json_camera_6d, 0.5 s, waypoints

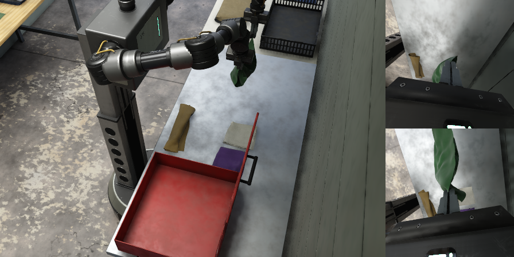R 209 -274 1768, 10 35 93, 95 25 -20, 2. L 290 -448 1920, -3 76 64, 94 24 -23, 2. Base. Camera 1545, -3 -64 -77
{"right": {"position": [0.209, -0.274, 1.768], "rotation": [0.306, -0.901, 0.309, 0.946, 0.252, -0.202], "gripper": 0.002}, "left": {"position": [0.290, -0.448, 1.920], "rotation": [0.328, -0.600, 0.729, 0.944, 0.237, -0.230], "gripper": 0.002}, "base": [0.000, 0.000, 0.000]}

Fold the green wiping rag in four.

{"right": {"position": [0.211, -0.270, 1.770], "rotation": [0.308, -0.901, 0.306, 0.946, 0.255, -0.203], "gripper": 0.004}, "left": {"position": [0.290, -0.452, 1.915], "rotation": [0.330, -0.634, 0.700, 0.944, 0.236, -0.231], "gripper": 0.003}, "base": [0.001, 0.000, 0.000]}
